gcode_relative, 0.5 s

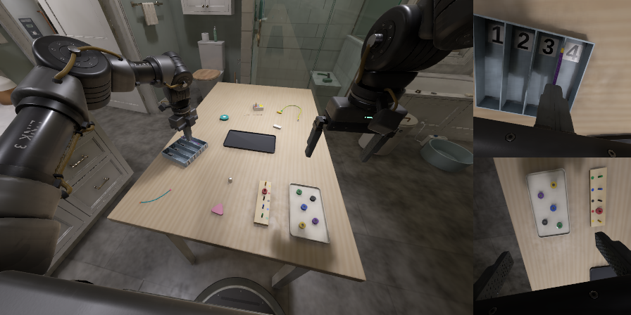R 419 -182 240, 0 0 -100, 0 100 0, 110. L 654 289 58, 0 0 -100, 92 -38 0, 0. Camera 131 11 487, 70 9 -71, 13 -99 0

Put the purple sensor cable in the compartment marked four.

T2 G91 G1 X13.7 Y-4.4 Z-31.4
